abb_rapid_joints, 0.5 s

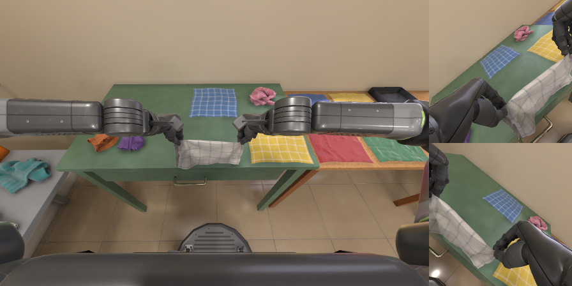R joints 93 49 -94 132 55 -71 81, 393 -96 1009, -3 13 -99, 98 20 -1, 0, tips 15 40 124, 23 49 125, 8 49 126, -12 47 122, -28 49 109. L joints 104 53 -108 134 55 -62 82, 393 122 1008, -3 -14 -99, -98 21 0, 0, tips 15 -37 124, 20 -51 126, 5 -50 125, -13 -47 122, -28 -49 109. Torso joints 329. Base. Head 0 52. Camera 75 0 1413, 60 0 -80, 0 -100 0
T_ROB_R: MoveAbsJ [92.7,48.6,-93.9,132.4,54.6,-71.1,81.5], vmax, fine, tool0;
T_ROB_R: g_MoveTo 0.0;
T_ROB_R: Set_thumb [15.3,39.7,124.0];
T_ROB_R: Set_index [22.9,49.1,125.4];
T_ROB_R: Set_middle [7.7,49.3,126.0];
T_ROB_R: Set_ring [-12.5,47.3,122.0];
T_ROB_R: Set_little [-27.8,48.7,109.4];
T_ROB_L: MoveAbsJ [104.4,52.9,-107.5,133.6,55.4,-61.9,82.4], vmax, fine, tool0;
T_ROB_L: g_MoveTo 0.0;
T_ROB_L: Set_thumb [14.5,-36.8,124.0];
T_ROB_L: Set_index [19.9,-50.7,125.7];
T_ROB_L: Set_middle [5.2,-49.7,125.1];
T_ROB_L: Set_ring [-12.7,-47.4,121.8];
T_ROB_L: Set_little [-27.6,-48.7,109.2];
Set_torso [329.3];
Set_base [0.0,0.0,0.0];
Set_head [0.0,51.9];

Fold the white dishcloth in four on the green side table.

T_ROB_R: Set_thumb [18.8,68.6,110.2];
T_ROB_R: Set_index [18.9,33.0,117.8];
T_ROB_R: Set_middle [5.3,39.0,120.7];
T_ROB_L: Set_thumb [18.5,-66.2,110.5];
T_ROB_L: Set_index [19.5,-33.4,117.6];
T_ROB_L: Set_middle [5.0,-42.2,120.6];
T_ROB_L: Set_ring [-12.7,-48.1,121.8];
T_ROB_L: Set_little [-27.5,-48.7,109.2];
Set_base [0.1,0.2,0.0];
